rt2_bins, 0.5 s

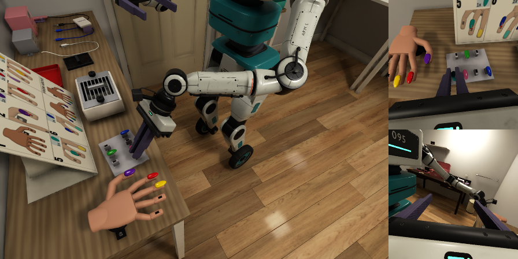R 394 -64 308, -20 97 -13, 97 21 9, 128. L 677 220 46, 59 -3 -80, -3 -100 2, 13. Base. Camera 758 604 598, -40 -49 -77, -80 60 3

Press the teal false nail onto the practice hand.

0 128 128 128 128 128 128 0 124 170 170 129 128 120 254 128 128 128
